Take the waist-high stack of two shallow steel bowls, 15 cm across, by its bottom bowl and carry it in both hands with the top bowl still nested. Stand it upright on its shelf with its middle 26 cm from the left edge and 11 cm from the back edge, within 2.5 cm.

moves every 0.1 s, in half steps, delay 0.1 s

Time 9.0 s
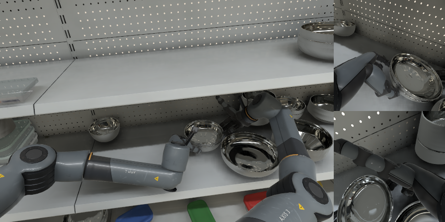C533 R546636416423564491531548582040t624500531i525562625m506552622r487534564e562601312 L514637396560566545566490426046t516496624i527411625m506456573r487460565e418588329

hold
Rm500499500
R494492500 L504492501
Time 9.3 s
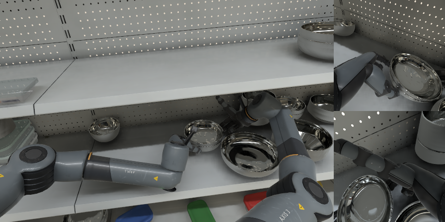C533 R546636416423564491531548582041t624500531i525562625m506552622r487534564e562601312 L514637396561565545566490426046t516496624i527411625m506456572r487460564e418588329

R491484498 L502484501
R487474499 L498476501
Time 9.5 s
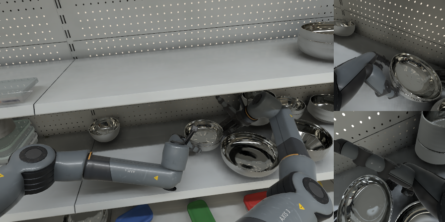C533 R546635416423564491531548582041t624500531i525563625m506553622r487534564e562601312 L514636397561565545566490426046t516496623i527410625m506456572r487460563e418588329

R485470500m500498499 L496470499e490506503
R484474500 L494472502e488508501
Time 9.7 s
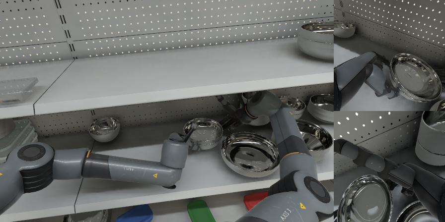C533 R545632416423564491531548582042t624500531i525563625m506553622r487534564e563600312 L513633397561566545566490426046t516496623i527410625m506456572r487460563e417587329

R484482500 L492482502
R487490499
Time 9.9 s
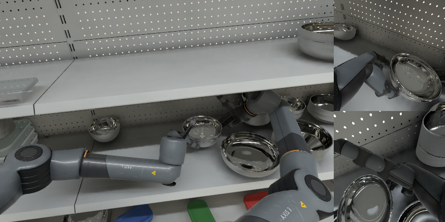C533 R544630416423564491531548582042t624500531i525563625m506554622r487534564e563599312 L512631397561565545566490426046t516496623i527410625m506456572r487460563e415588330

Ri500499500 L502496499
hold
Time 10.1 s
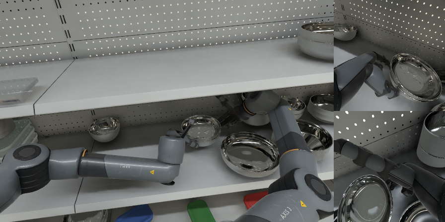C533 R543629416424564491531548582042t624500531i525563625m506554622r487534564e563599312 L512631397561566545566490426046t516496623i527410625m506456572r487460563e414588330

hold
R482496501 L492496502
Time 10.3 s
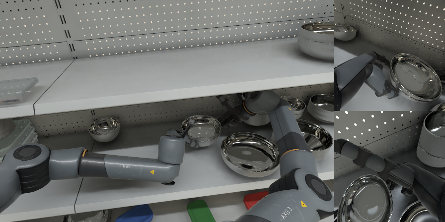C533 R543629416423564491531548582042t624500531i525563625m506554622r487534564e563599312 L512631397561566545566490426046t516496623i527410625m506456572r487460563e414588330

R466496505m500498499 L476494504t502499500m500500499
R451496509i500499500 L461494509
